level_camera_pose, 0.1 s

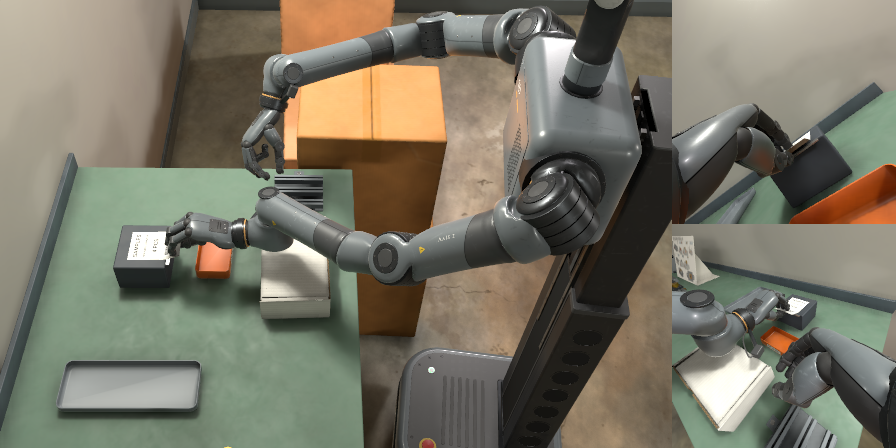R -110 1183 1146, 37 77 -51, -91 19 -37, 16, tips 16 31 124, 25 63 124, 6 63 124, -13 40 66. L -305 1243 983, -72 69 -3, 69 72 0, 0, tips 17 -41 123, 24 -57 124, 6 -57 124, -13 -53 121. Base. Camera 1332, 2 77 64, 100 -3 0
R473796537537577449409519463016t500500500i500500500m500500500r500500500 L424811496428569497569572500000t500500500i500500500m500500500r500500500 B500500500

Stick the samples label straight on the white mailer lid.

R473796536537577449409519463016 L424806496422563498563578500000t501491496i499507497m500502499r500501500
